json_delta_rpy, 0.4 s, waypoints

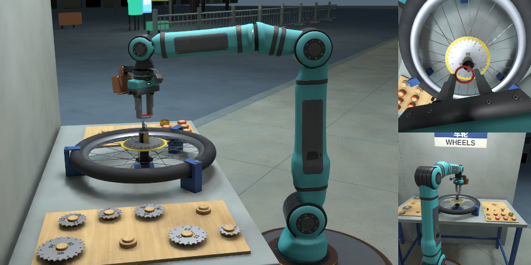R 594 -193 205, -1 0 -100, 79 61 -1, 43. Camera 884 1358 601, -29 -92 -28, -95 30 0

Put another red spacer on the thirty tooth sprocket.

{"arm": {"position": {"x": 7.5, "y": 8.5, "z": -34.5}, "rotation": {"roll": 0.3, "pitch": -0.3, "yaw": 0.0}, "grip": 0.30}}
